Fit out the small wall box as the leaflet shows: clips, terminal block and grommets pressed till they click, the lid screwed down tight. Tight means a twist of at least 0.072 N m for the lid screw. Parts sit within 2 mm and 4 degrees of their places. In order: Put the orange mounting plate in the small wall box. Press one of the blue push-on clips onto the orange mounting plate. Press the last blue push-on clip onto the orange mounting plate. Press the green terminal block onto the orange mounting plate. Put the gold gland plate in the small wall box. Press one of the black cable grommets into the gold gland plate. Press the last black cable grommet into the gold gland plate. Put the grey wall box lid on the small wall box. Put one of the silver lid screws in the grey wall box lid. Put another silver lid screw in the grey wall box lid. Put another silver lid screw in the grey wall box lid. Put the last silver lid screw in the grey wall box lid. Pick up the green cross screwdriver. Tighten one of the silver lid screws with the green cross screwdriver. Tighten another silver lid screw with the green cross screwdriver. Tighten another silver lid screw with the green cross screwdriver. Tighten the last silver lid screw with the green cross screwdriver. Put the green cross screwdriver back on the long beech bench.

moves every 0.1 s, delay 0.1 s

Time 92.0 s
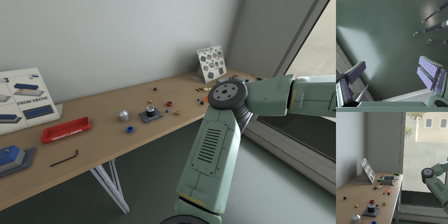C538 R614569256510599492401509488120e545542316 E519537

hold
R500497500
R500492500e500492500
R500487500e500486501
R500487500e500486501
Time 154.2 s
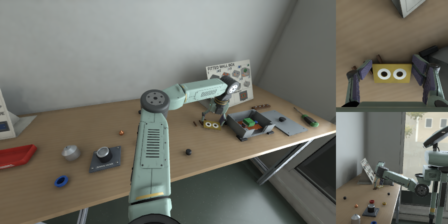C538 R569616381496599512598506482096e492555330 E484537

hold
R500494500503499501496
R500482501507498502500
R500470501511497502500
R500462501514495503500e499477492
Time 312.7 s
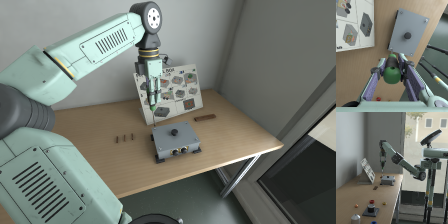C538 R487557351500600500562500421031e436529284 E484537

R499500500500442500500e499503502
R499500500500441500500e500500500
R500500499500442500500e500498498
R500500499500446500500e499502501
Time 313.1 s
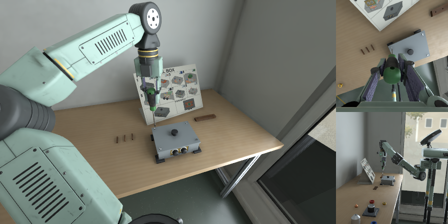C538 R487557351500600500600500497031e435529285 E484537

R499501500500465500500e498505503
R499503500500487500500
hold
R501501500
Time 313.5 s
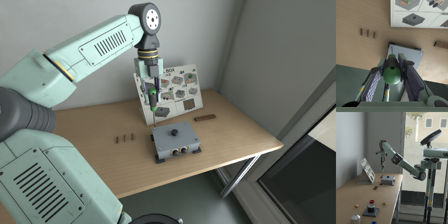C538 R487558350500600500588500548031e435531285 E484537

hold
R500500500
hold
hold
hold
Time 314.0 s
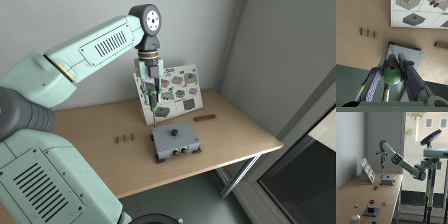C538 R487558351500600500588500548031e434531285 E484537

R499504501500499500500
R498508502
R498510502500499500500
R499509501500500500500
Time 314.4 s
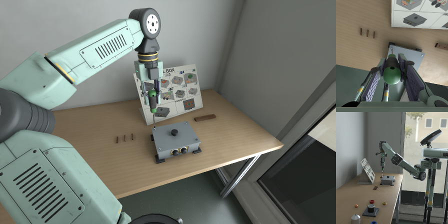C538 R486561351500600500587500549031e434531285 E484537

R500505500500507500500
R500503500500518500500
R500503501499536500500
R500503501499551500500
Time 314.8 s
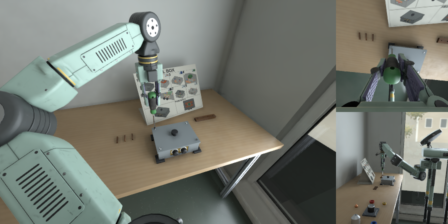C537 R486562351500600500595500532031e433533286 E484537

R501503500499558500500e498516511
R501503500500559500500e499511507
R501503500500560500500e499504502
R501503500499559500500e500503502
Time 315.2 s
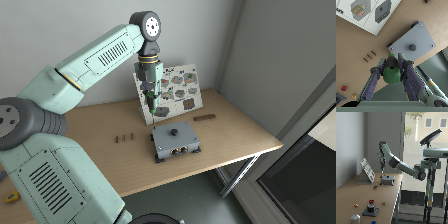C537 R487561351500600500587500450031e432539290 E484537

R500503500499559500500e499502500
R500503500500559500500e499499498
R500503499500559500500e499502500
R501503499500559500500e499502500
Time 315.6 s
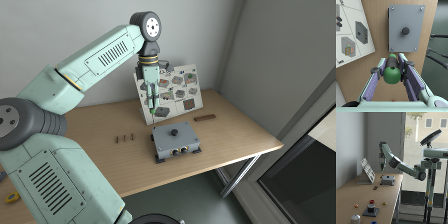C537 R487562351500600500518500402031e432539290 E484537

R501503500500560501500e500499499
R500503500500559500500e499502501
R499503499500558500500e498502499
R499503499500560500500e499499498
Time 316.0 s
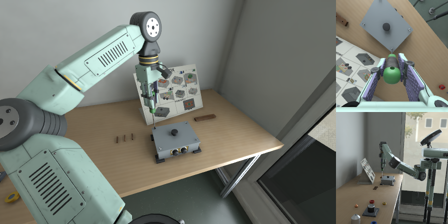C537 R487562351500600501436500423031e432539290 E484537

R500503500500559500500e499503501
R500502500499556500500e500499499
R500498500499535500500
R500494500500510500500e502492496
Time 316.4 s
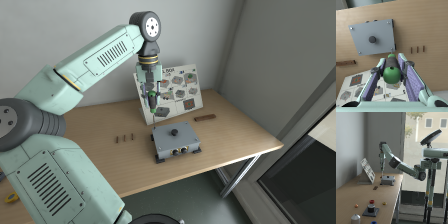C538 R487562350500600500400500493031e432539290 E484537

R501493500500478500500
R501495500500453500500e504484491
R501498501500442500500
R501499501500440500500e505482489
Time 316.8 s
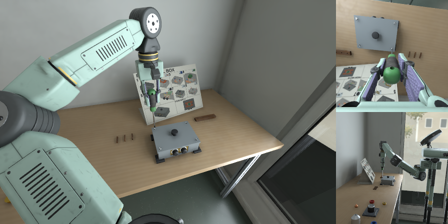C537 R487560350500600500412500453031e433534287 E484537

R501499501500440500500e503490494
R501499501501439500500e501499500
R500499501500440500500e500503502
R500499500500440500500e501500500
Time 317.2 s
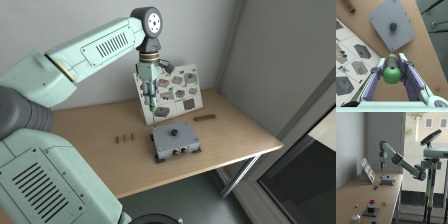C538 R487559351500600500482500402031e435530285 E484537

R500499500500441500500e501498499
R500499501500441500500e500500501
R500499501500439500500e500500501
R500499500500441500500e501498498
